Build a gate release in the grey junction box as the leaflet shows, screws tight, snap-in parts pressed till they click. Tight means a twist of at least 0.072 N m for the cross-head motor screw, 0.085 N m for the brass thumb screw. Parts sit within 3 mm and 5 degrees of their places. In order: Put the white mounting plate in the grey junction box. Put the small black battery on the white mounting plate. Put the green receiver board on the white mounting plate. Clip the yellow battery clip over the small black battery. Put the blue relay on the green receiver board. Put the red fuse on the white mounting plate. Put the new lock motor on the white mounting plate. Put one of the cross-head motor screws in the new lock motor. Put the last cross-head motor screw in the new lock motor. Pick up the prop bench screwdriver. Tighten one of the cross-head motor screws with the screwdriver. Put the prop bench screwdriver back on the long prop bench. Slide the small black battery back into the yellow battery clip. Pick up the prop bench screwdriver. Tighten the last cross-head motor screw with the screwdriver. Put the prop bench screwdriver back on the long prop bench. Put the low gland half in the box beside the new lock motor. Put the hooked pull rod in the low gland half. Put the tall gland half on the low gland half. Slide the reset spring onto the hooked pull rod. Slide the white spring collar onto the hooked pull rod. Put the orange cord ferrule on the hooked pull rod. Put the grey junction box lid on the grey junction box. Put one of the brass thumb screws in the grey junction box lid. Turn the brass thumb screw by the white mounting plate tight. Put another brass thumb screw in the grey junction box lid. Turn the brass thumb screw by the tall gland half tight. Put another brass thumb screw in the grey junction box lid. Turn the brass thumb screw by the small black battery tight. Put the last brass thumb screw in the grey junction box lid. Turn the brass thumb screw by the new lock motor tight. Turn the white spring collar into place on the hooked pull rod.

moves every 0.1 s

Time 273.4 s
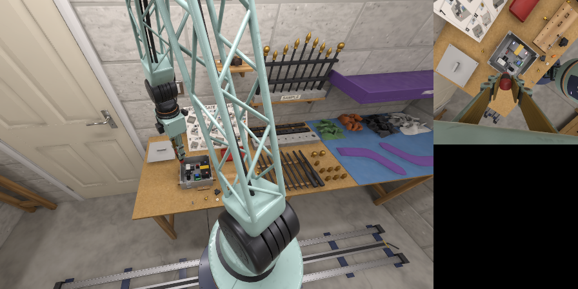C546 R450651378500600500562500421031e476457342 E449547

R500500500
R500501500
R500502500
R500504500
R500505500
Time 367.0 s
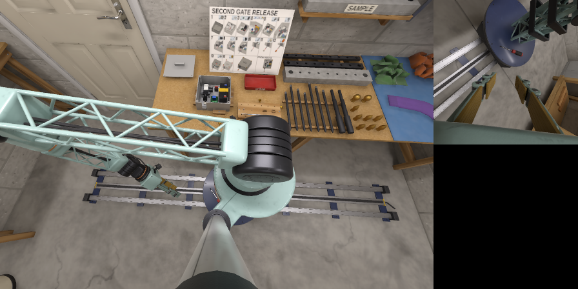C568 R432762273551581471550444434060e365575300 E455569

R531536490505512493500
R532534490505513493500
R531529490506514493500
R531524492506516492500
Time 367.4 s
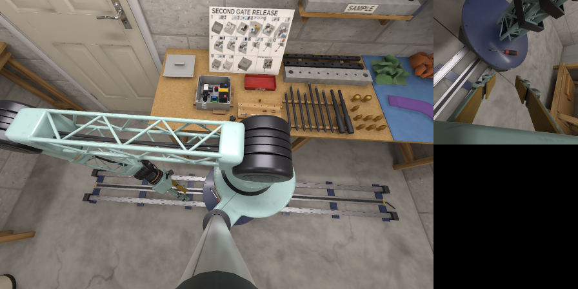C568 R446776268555576467528445421060e364597300 E455569

R530520492506517492500
R530518493506517492500
R530516493507516491500
R530516494507516491500
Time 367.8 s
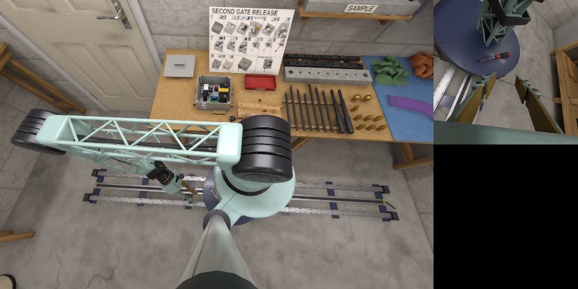C568 R458783265557573461502451413060e365613304 E455569

R530516493507516491500
R530516493507516491500
R530515492508516491500
R530515492508516490500
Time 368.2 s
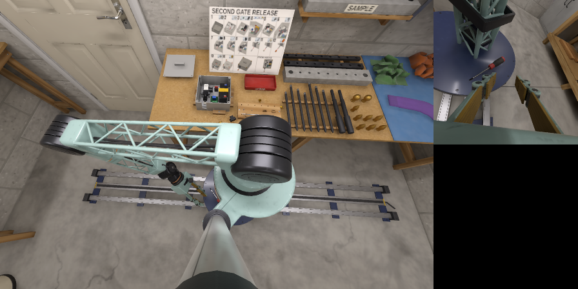C568 R473791261557569455471465411060e368628309 E455569

R531515492508516490500
R531514493508515490500
R531513493508514491500
R529512493508514491500
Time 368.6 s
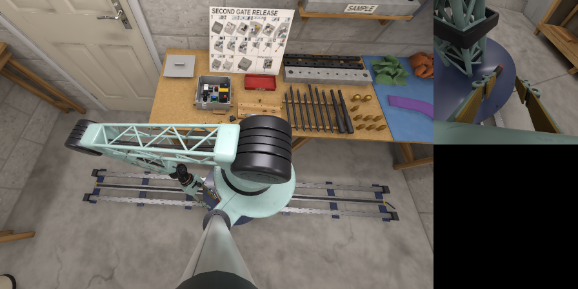C568 R487797258556566450447483417060e373643313 E455569

R527511493508513491500
R525509494507511492500
R521508495506509493500
R516506496505508495500
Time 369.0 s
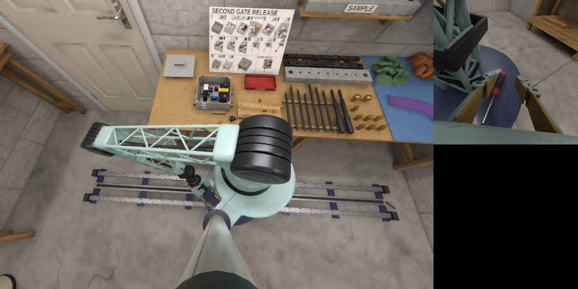C568 R497801255556564447432498426060e377654316 E455569

R510504498
R503501500501501499500
hold
hold
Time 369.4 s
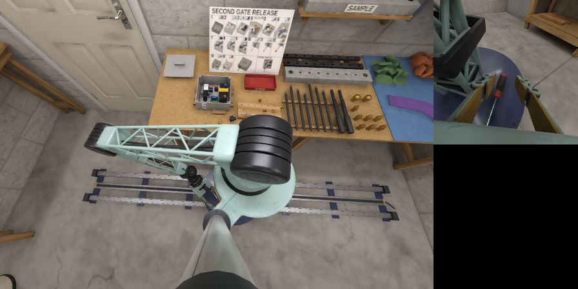C568 R499802255555564447431500428060e378657317 E455569

hold
hold
hold
hold
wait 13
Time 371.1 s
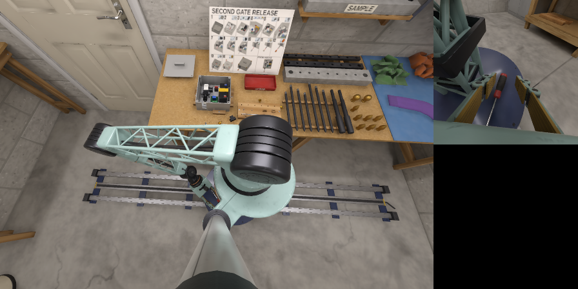C568 R499802255555564447431500428060e378656316 E455569

hold
hold
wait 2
R506506498500500500494
R511512496500501500500
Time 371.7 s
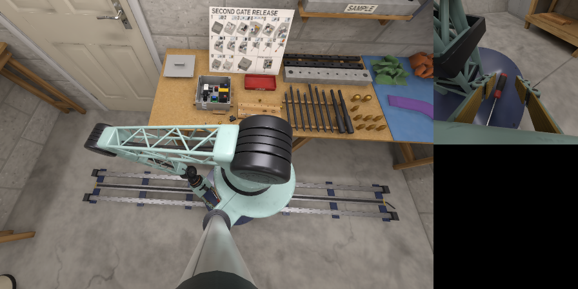C568 R500803255556564447431501428060e379658316 E455569

R514515495
R513516496500501501500
R510515497
R507514498
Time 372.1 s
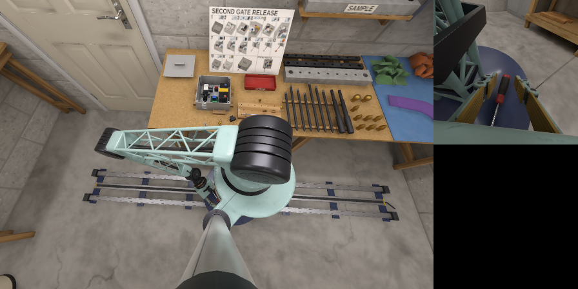C568 R505809253555564446430500429054e383667316 E455569

R502514499
R500514500
R500513501
R499511501
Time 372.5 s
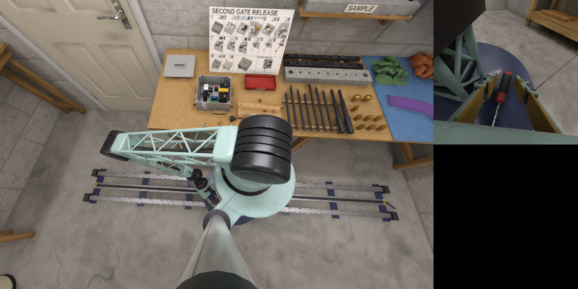C568 R506815253555564446430500429054e385671315 E455569

R499506500
R500502500
hold
hold
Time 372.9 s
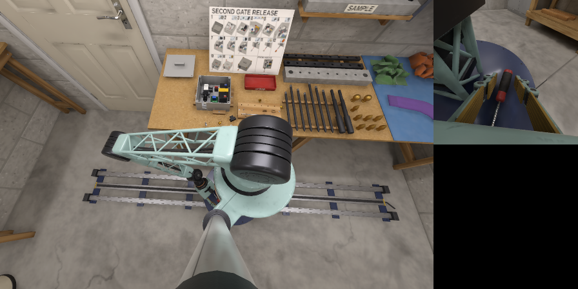C568 R506817253555564446430500429054e385672315 E455569

hold
hold
R500500500500500500460
R500500500500500500460
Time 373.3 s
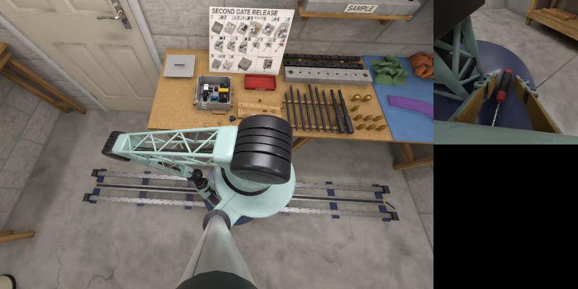C568 R506817253554564446430500429049e385672315 E455569

R500500500500500500460
R500500500500500500460
R500500500500500500490
R500500500500500500490
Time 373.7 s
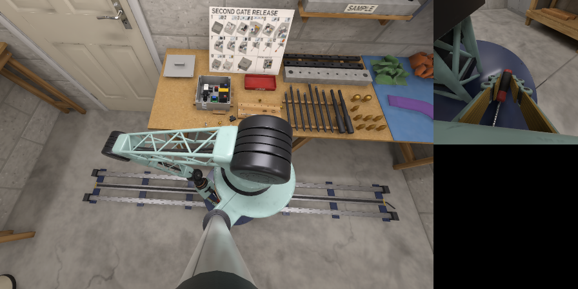C568 R506817253554564446430500429030e385672315 E455569

R500500500500500500490
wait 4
R500494500
R500488500
R500483500
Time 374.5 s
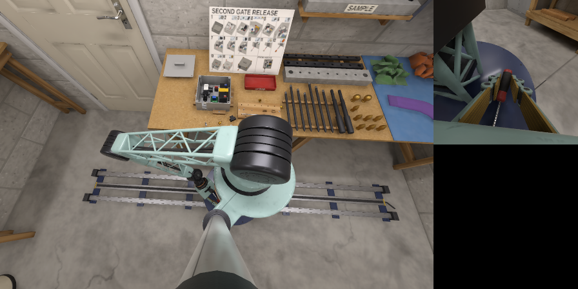C568 R506814253554565446430500429030e385670315 E455569

R500482500
R500483499499500499500
R500487499
R501493500
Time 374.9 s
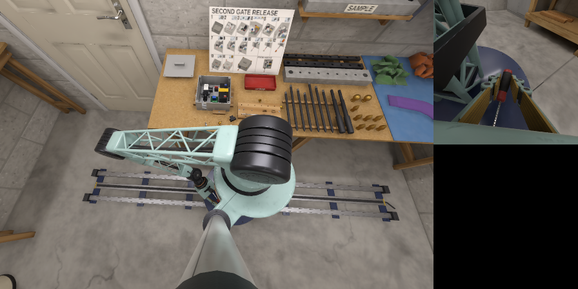C568 R506808253554565446430500429030e382666316 E455569

hold
R500500500
hold
R498499500
